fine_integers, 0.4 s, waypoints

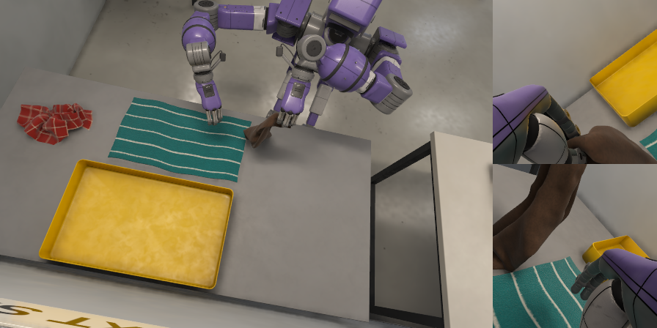R 521 -310 942, 0 0 -100, 73 68 0, 59, tips 15 10 125, 21 84 125, 4 84 125, -13 84 122. L 539 -71 1102, 14 2 -99, -98 -15 -14, 3, tips 14 -38 125, 20 -56 125, 5 -55 125, -12 -50 121. Base. Camera 1041 -87 1882, -38 -3 -93, -37 92 12
52116,-30974,94160,-12505,-28810,-30,5948,1507,952,12464,2111,8391,12511,375,8409,12512,-1265,8443,12177,53873,-7089,110203,-23036,19761,-1473,255,1413,-3771,12452,2031,-5558,12532,469,-5495,12502,-1247,-4994,12117,0,0,0

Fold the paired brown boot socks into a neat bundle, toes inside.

51815,-28378,93757,-11814,-29097,-27,5977,1518,925,12464,2108,8410,12511,379,8384,12515,-1262,8461,12178,56649,280,106247,-23478,19733,-981,0,1819,-6270,11391,2004,-4157,11935,487,-4804,12174,-1245,-4990,12112,-15,4,-1
